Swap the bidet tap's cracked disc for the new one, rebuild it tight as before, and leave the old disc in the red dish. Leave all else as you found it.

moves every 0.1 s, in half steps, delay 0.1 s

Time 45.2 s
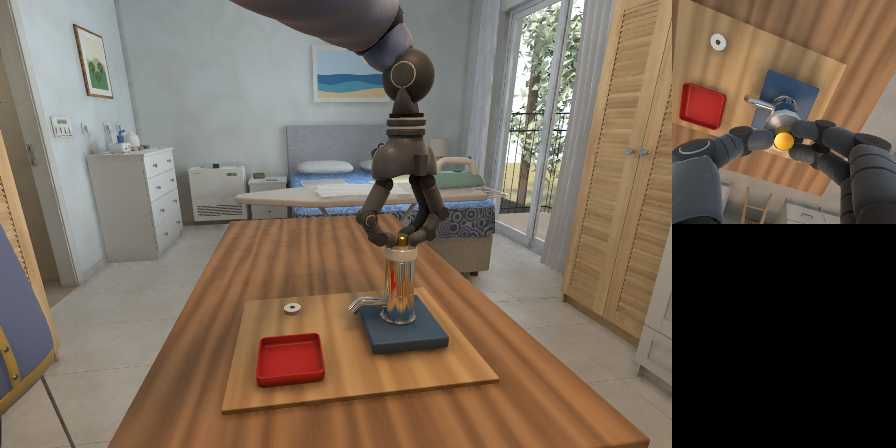C515 R526549392500600500591500541016t500478657i515517659m485516659e458461307

R497496503500496500500e498494507
R497496503500460500500i500495499e486478511
R497496503500420500500t500506498i500496499
R497498503500402500500t500505498e481476515
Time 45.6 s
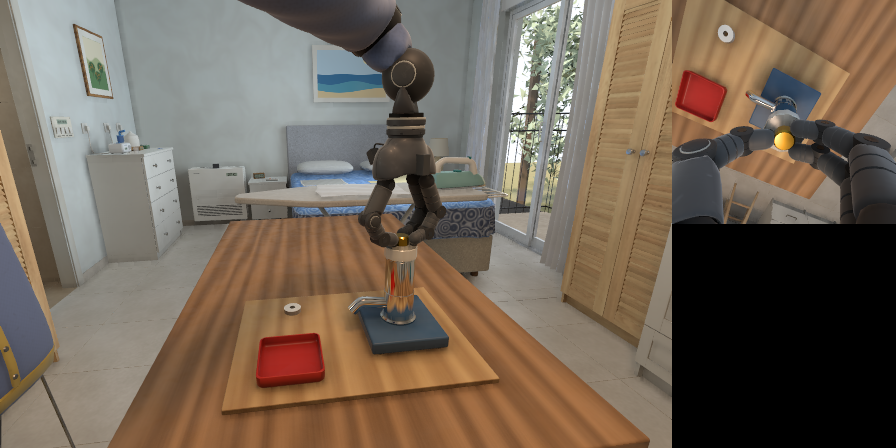C515 R525549392500600500581500559016t500478658i515517659m485517660e456458307

R497498503500398500500t500506497i500495498
R497498503499400498500t500507497m500494498
R497498503499398498500e480474519
R497498503500396500500
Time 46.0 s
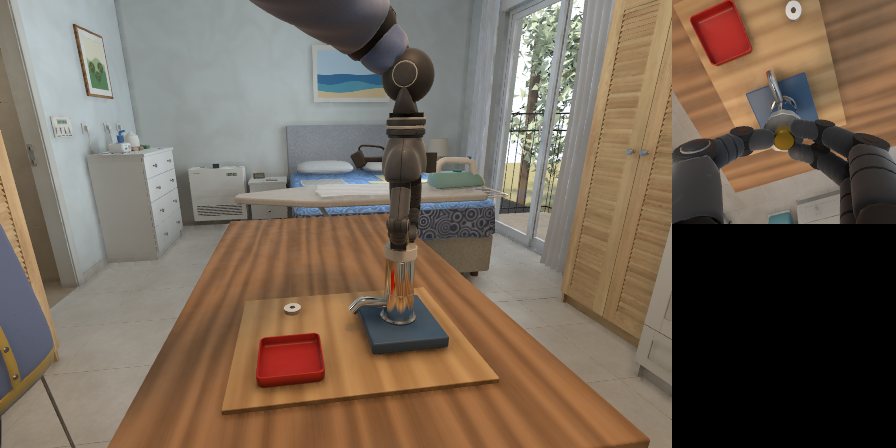C515 R526549392500600500517500598016t500478658i515516659m485516660e452452309

R497498503500396500500
R497498503499394498500e475470523
R497498503499394498500
R496498501499394498500
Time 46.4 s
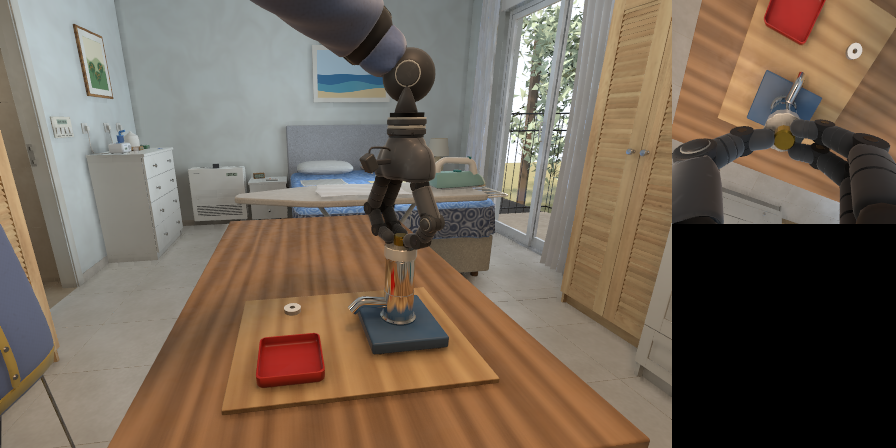C515 R526549392500600501441500581015t500478658i515516659m485516660e446445312

R496498501500394500500e472472528
R496498501500394500500
R496498501499394498500
R496496501500392497500
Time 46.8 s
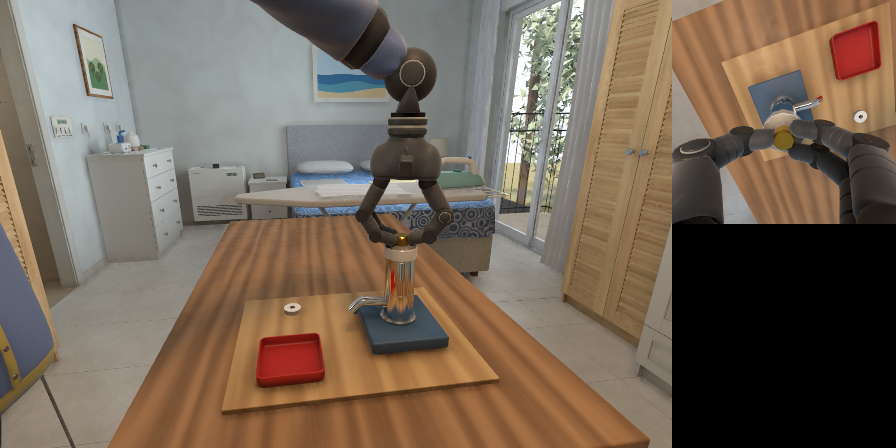C515 R525549392499600500401499513015t500478658i515516659m485516660e439438318

R497496503500394497500
R496498501502394499500
R496498501500396500500
R496498501500400500500
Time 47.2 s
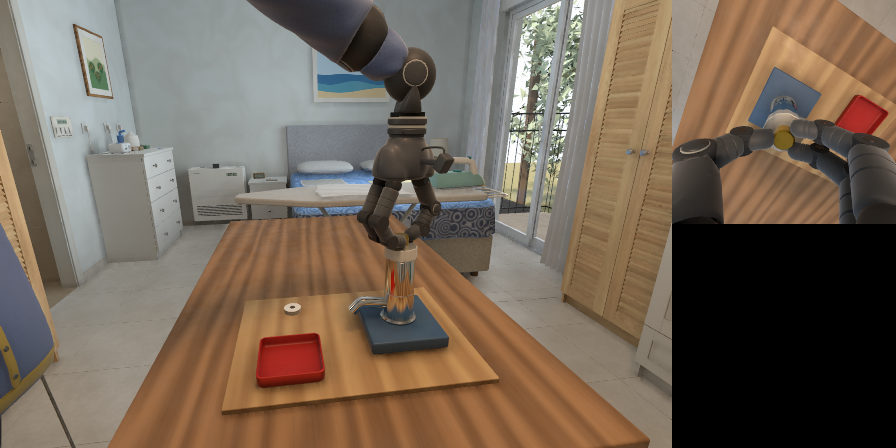C515 R525549392499600500422499438015t500478659i515516659m485515660e432433324

R497496503502404499500e493496513
R496496501502406499500e504504499
R496498501502408499500e507506496
R497498503502408499500e506506498
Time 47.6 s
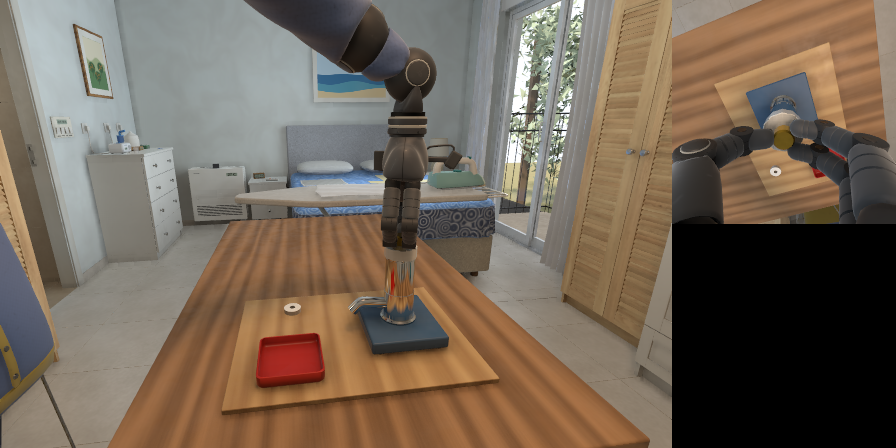C515 R525549392499600499484499401015t500478659i515516659m485515660e429430328

R497498503502408499500e506506498
R496498501502408499500e506506498
R496498501502408499500e507506499
R497498503500408500500e509506498
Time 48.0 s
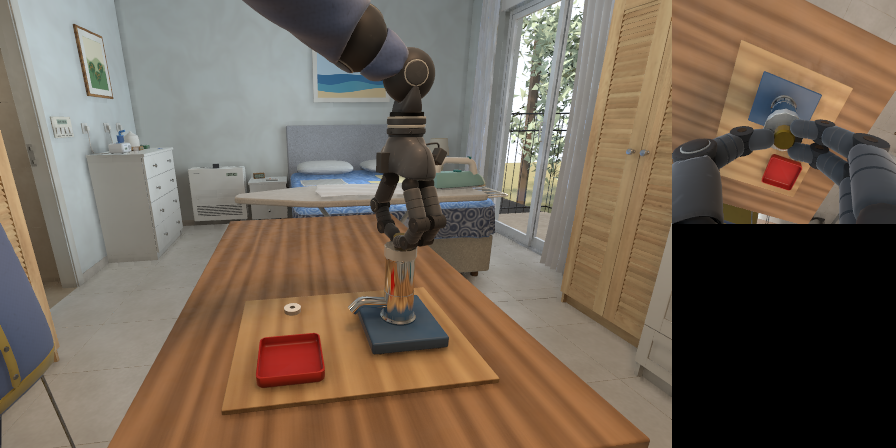C515 R525549392500600500551500414016t500478659i515517660m485515660e429430328

R497498503500422500500e510508500
R497498503500458500500
hold
hold
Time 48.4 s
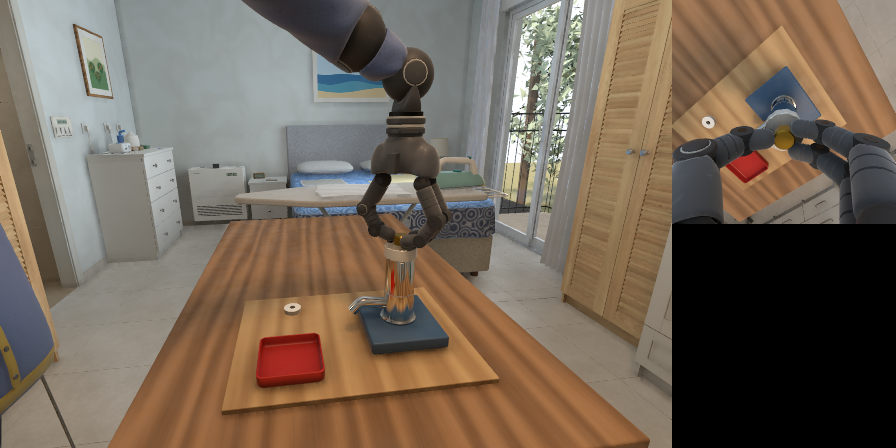C515 R525549392500600499584499445016t500478659i515517660m485516660e428430328

Rt500506497m500495498
R496498501503504500500t500502499i500498499m500498499e518512488
Rt500499500i500501500m500501500e522514482
R498498501500512500500t500498500i500502500m500502500
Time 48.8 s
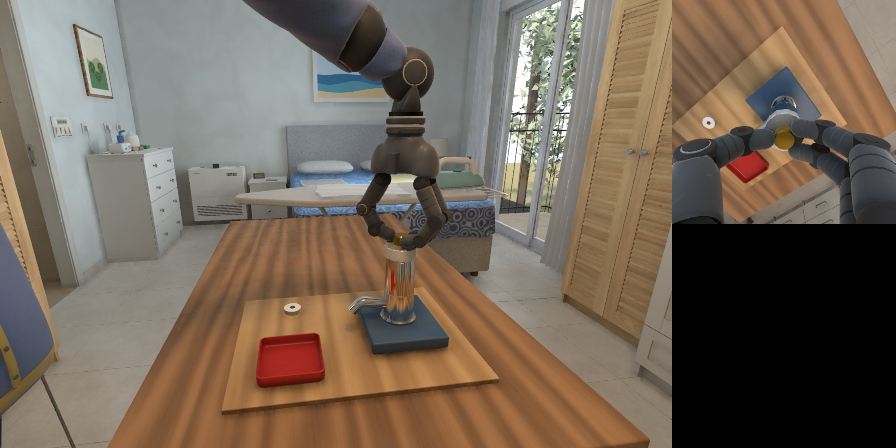C515 R525549392500600500583500444016t500478659i515517660m485516660e429430327

R498498501500550500500t500497500i500503500m500503500e529522484
R497498503500588500500t500496500i500504500m500504500
R500500500500604500500t500494500i500509500m500509500
R500500503500606500500t500497500i500507500
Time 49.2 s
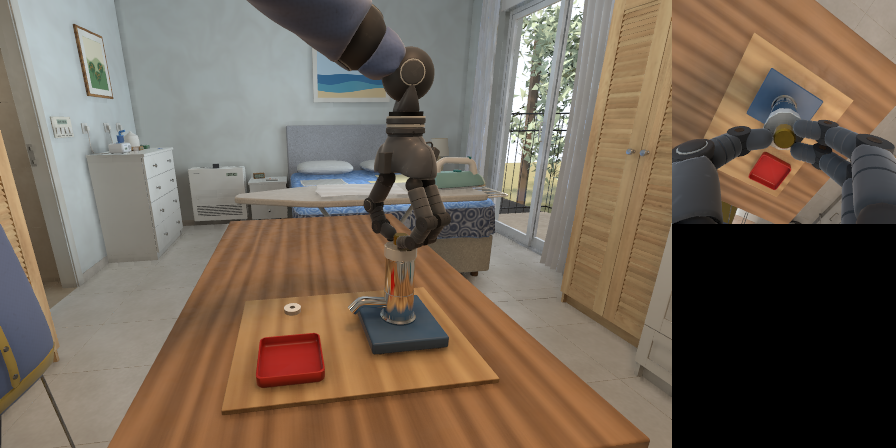C515 R525549392500600500550500414023t500474659i515521660m485520660e434434322

R497498503500606500500
R497496503500606500500
R497498503498604501500
R497498503498604501500
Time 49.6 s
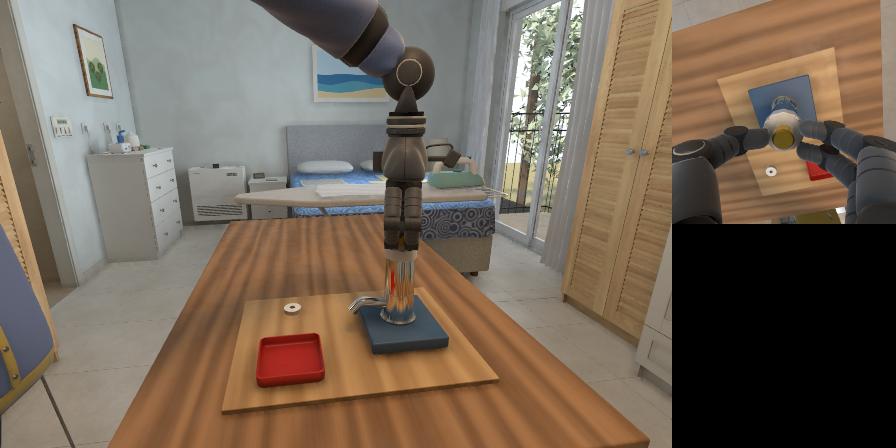C515 R525549392500600501472501404032t500472659i515527660m485527661e441440316

R498500504498596501500
R498498501500586500500
R498498501500586500500e517522496
R497498503498596501500
